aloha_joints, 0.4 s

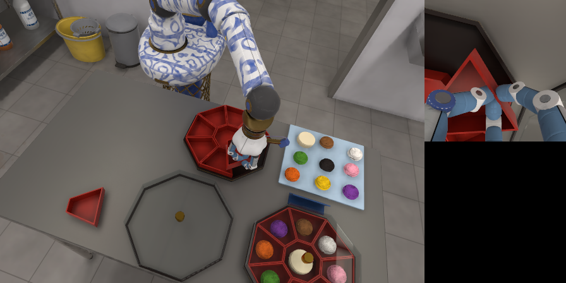R joints -54 60 -25 49 22 75 53, 510 431 82, 0 -1 -100, 95 -32 0, 0, tips 0 -8 143, 8 4 143, -6 1 142. Torso joints 534. Base. Camera 929 418 757, -55 -11 -83, -30 95 7
[-0.941, 1.043, -0.439, 0.854, 0.386, 1.314, 0.927, 0.00, 0.000, -0.008, 0.143, 0.008, 0.004, 0.143, -0.006, 0.001, 0.142, 0.534, 0.000, 0.000, 0.000]

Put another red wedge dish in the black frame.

[-0.943, 1.123, -0.422, 0.718, 0.386, 1.361, 0.956, 0.03, 0.000, 0.005, 0.135, -0.011, -0.007, 0.129, 0.011, -0.007, 0.130, 0.534, 0.000, 0.000, 0.000]
